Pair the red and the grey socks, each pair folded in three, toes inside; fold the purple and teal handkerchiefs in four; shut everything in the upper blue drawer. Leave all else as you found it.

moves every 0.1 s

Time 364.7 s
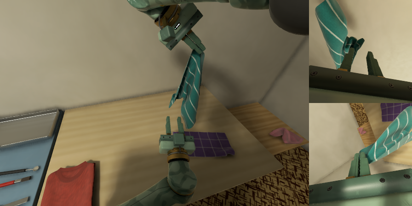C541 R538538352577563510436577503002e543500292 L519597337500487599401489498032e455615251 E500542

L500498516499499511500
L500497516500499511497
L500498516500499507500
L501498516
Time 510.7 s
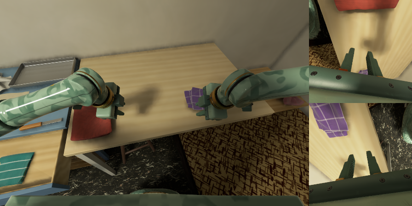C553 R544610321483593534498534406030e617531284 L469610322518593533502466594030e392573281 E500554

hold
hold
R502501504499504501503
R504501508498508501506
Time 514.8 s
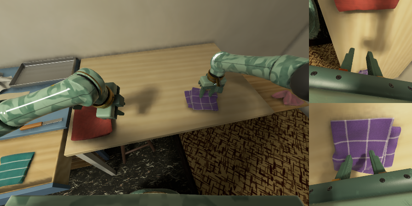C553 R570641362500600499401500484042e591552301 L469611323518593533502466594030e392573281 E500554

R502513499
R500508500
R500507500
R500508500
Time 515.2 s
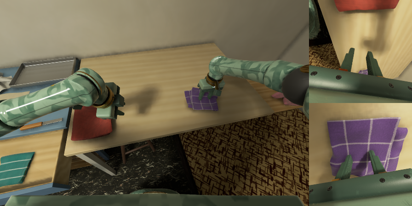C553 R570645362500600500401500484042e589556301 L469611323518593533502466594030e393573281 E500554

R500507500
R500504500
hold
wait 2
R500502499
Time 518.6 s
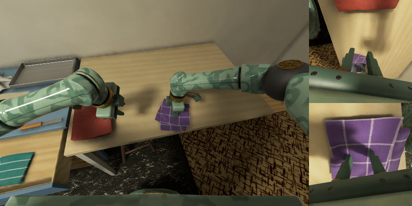C553 R526646339500600500509500400042e578555304 L469610322518593533502466594030e392573281 E500554

R486503491500487501500
R487503491499488500500
R487503492499488500500
R488503493500489500500e492500501
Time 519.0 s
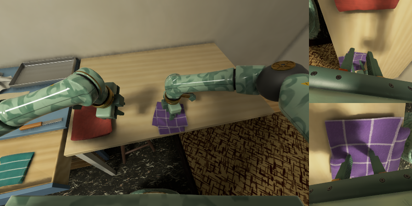C553 R520646336500600500526500404042e576556305 L469610322518593533502466594030e392573281 E500554

R490503492500490500500
R491503491499492500500
R493503490499494500500
R494503489500495501500
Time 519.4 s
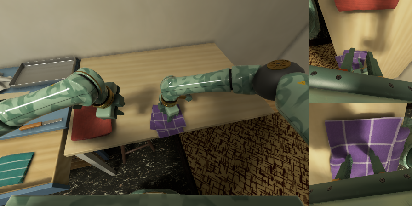C553 R517646333500600501537500407042e573556305 L469610322518593533502466594030e392573281 E500554

R494503489500495501500
R494503489499495500500
R494503490499495500500
R496503493
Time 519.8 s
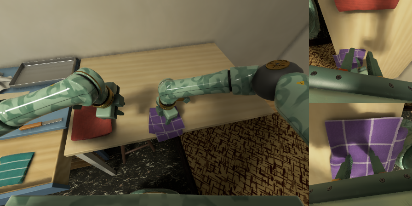C553 R514646330500600500543500410042e573556305 L469610322518593533502466594030e392573281 E500554

hold
hold
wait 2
R500503493
R499503489
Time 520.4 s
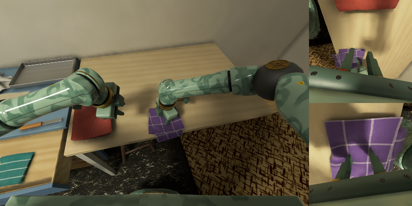C553 R514646329500600500543501410042e573556305 L469610322518593533502466594030e392573281 E500554

R500503487
R500503488
R500503488
R500503488
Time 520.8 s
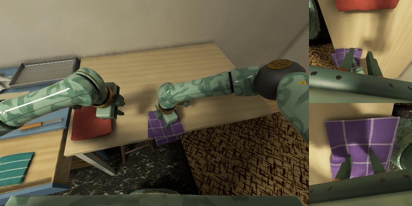C553 R513646324499600500543501410042e574556305 L469610322518593533502466594030e392573281 E500554

R501502487499501499500
R501502488
R500497493500500500500
R500491496
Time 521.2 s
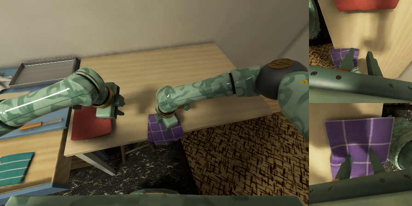C553 R513646320500600500543500410042e574555305 L469610322518593533502466594030e392573281 E500554

R501486499
R502485499500501500500
R512482498505504503500
R522479495510507506500
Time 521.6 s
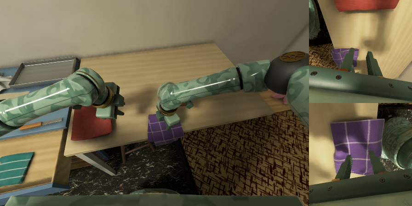C554 R516639320498600504540504409042e580550305 L470610322518593533502466594030e393573281 E500554

R527477493512508508500
R527477493512508508500
R526477493511509507500
R526477494511509507500
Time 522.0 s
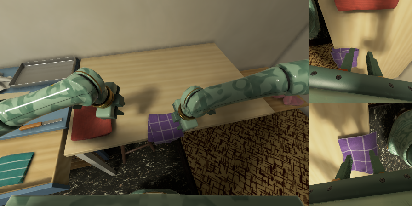C553 R527629317488597523527525407042e599544299 L469610322518593533502466594030e392573281 E500554

R527477494512509508500
R527476494512508508500
R527476493512508507500
R525478494511508506500
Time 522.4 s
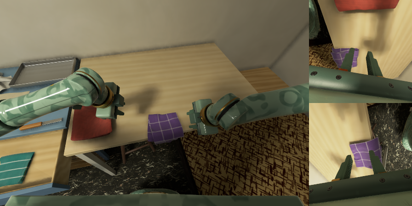C553 R539618314481589542511544411042e617543285 L469610322518593533502466594030e392573281 E500554

R516487497507505504500
R506496499
R501500500500501500500
hold
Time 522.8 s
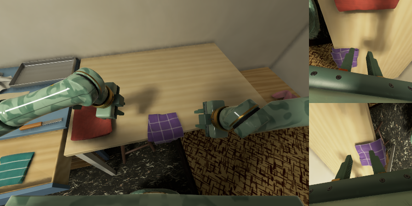C553 R543614313480585548505550413042e622543279 L469610322518593533502466594030e392573281 E500554

hold
hold
hold
R500501500
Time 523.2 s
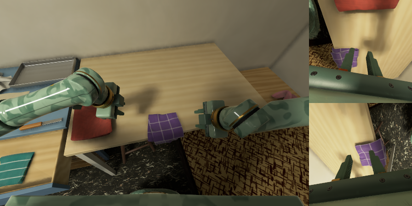C553 R543614313480585548504550413042e622543279 L469610322518593533502466594030e392573281 E500554

R501501500
hold
R500500500
hold
hold
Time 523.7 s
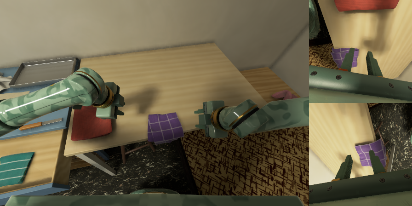C553 R543615313480585548505550413042e622544279 L469610322518593533502466594030e392573281 E500554

B497498500
B487494499
B474489499
B464485499
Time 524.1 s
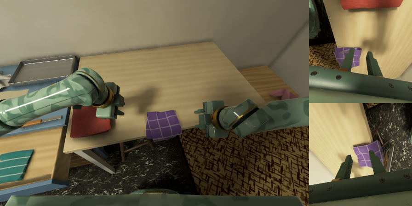C554 R543615313480586548505549413042e622543278 L470610322518593533502466594030e393573280 E500554

B459483499
B460483499
B468486499
B480492500
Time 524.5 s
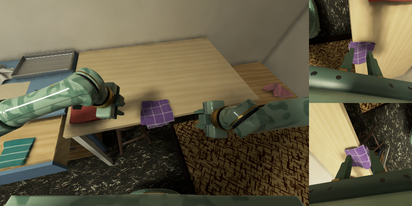C553 R543615314480585548504550414042e622544280 L469610323518593533502466594030e392573282 E500554

hold
hold
hold
hold
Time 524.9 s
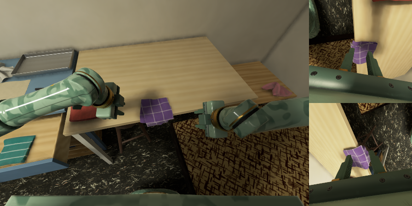C554 R543615313480585548505550413042e622544279 L469610322518593533502466594030e393573280 E500554

hold
hold
hold
hold
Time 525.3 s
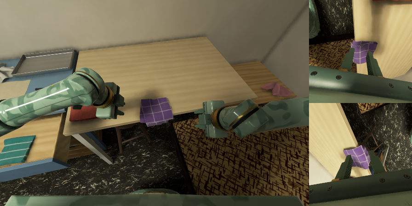C554 R543615313480585548505550413042e622544279 L469610322518593533502466594030e393573281 E500554

hold
R498504500503500500500 L502504499504500500500
R496508502506501500500 L505509498507500500500
R495510502508501500500 L507512497509500499500
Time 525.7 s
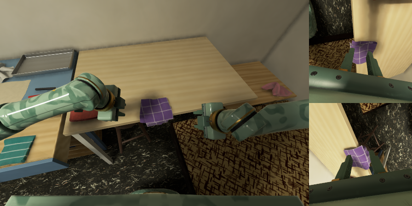C553 R542617314480583552504553416042e621546280 L470612322518591538502461592030e393575279 E500554

R495511502509501500500 L507513498511500499500
R494512502510501499500 L507514497512500500500
R493513502511501499497 L507515497513500500500
R493514502512501500500 L508516496514500499500
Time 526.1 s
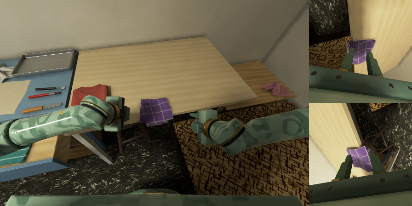C553 R540622315482575564503565424041e617556282 L473619321519583553502446584030e394583274 E500554

R493515503513502500500 L509516496515501499500
R492515502513502500500 L510517496515501499500
R492515502513501500500 L510518496515500499500
R492515503514501500500e484526500 L510518495516500500500
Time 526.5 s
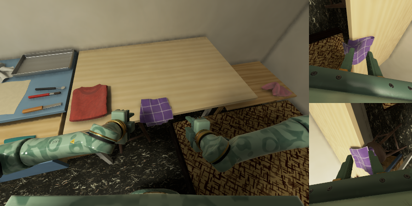C553 R536629317484561577502579438039e612568281 L478626320520569570501428570030e396591266 E500554

R492515503514502500500 L510518495516500500503
R492516502514502500500 L509518495516500499500
R492516502513501499500 L509517495516500499500
R492515501513501499500 L510517495516501499500
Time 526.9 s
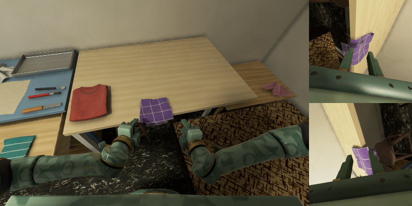C553 R533636318486544589501590456039e604580280 L482634318520550584501414551033e400597260 E500554

R492514501513501500497 L510517495516501500500
R492514501513501500500 L509517495515500500500
R492514501512502500500 L509515495515500499500
R493513501511502500500e479518494 L508514494514500499500e516510495
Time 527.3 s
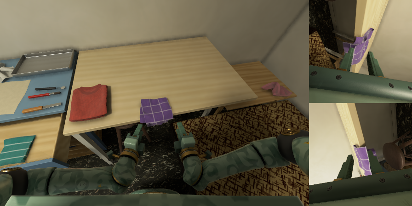C553 R529642319488526596500597474036e596590276 L486641316521529593500404530033e406603255 E500554

R494512501511501499500 L508514494513500500500
R494512501510501499500 L508513496512501500500
R494511500509501500500 L507512496511501500500
R495509500508501500500 L505510496510500499500
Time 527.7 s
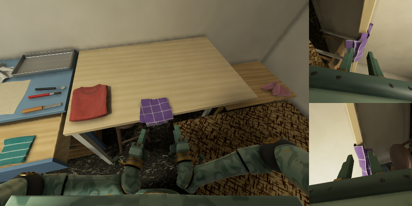C553 R526648319490510599501599490036e588597273 L490648314522511597500401511033e414607253 E500554

R496508500507501500500 L505508496508500499500
R498505500504500500500 L503505497505500500500
R499501500501500500500
hold
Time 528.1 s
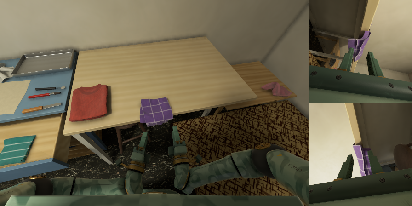C553 R525650319491503600501600497036e584600271 L491650312522502598499400503033e419609252 E500554

L500500500
hold
hold
R499499507502500500504
R498498515505500501508
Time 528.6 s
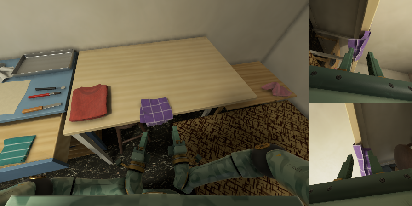C553 R525650321491502600501600498040e583600271 L491650312522503598499400503033e419609252 E500554

R497497518506500501500
R497497517505500501500
R498498514503500501500
R499499512
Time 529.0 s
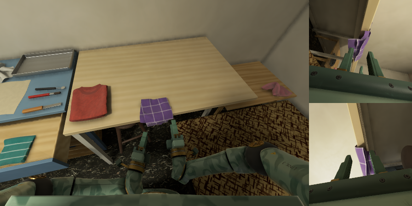C553 R524649328491495599499600505044e579600273 L491650312522503598499400503033e419609252 E500554

R499499511
R499499511e496495508
R499499512
R499499512
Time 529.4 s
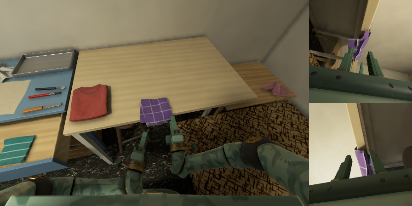C553 R524649333491495599499600505044e578599276 L491650312522503598499400503033e419609252 E500554

R499498511
R499498510
R499497506
R500496501
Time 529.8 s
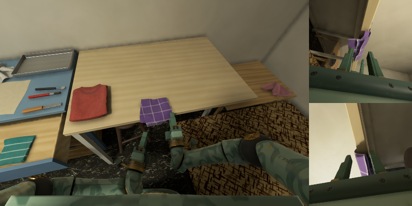C553 R523648337491495599499600505044e577598277 L491650312522503598499400503033e419609252 E500554

R500496498
R500496498
R500495498
R500494497
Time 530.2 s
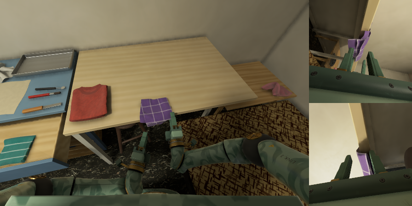C553 R523646337491495599499600505044e578597278 L491650312522503598499400503033e419609252 E500554

R501494497
R500495497
R500494498
R499493498
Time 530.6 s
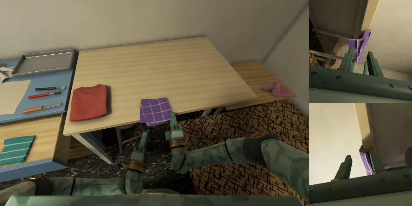C553 R523644336491495599499600505044e580596278 L491650312522503598499400503033e419609252 E500554

R499493498
R500493498
hold
hold
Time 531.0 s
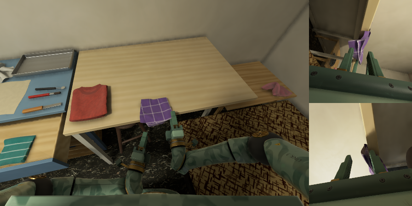C553 R523641335491495599499600505044e582595278 L491650312522503598499400503033e419609252 E500554

hold
hold
hold
R499499499
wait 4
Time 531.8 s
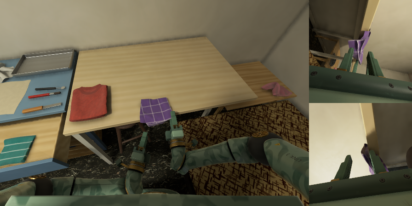C553 R523641335491495599499600505044e581596278 L491650312522503598499400503033e419609252 E500554

R502499501
R505498501
R506497501
R505497501
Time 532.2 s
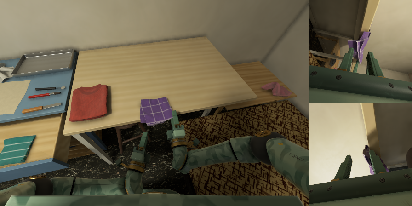C553 R525640335491495599499600505044e583595278 L491650312522503598499400503033e419609252 E500554

R503498501
hold
hold
hold
L508498505500502500505
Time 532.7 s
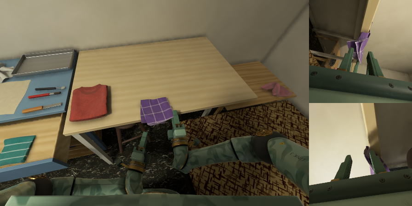C553 R525640336491495599499600505044e584594279 L491650313522503597499400503037e419609252 E500554

L515497511501503500508
L517496513501503500500
L517496512501503500503
L516496511501504501500
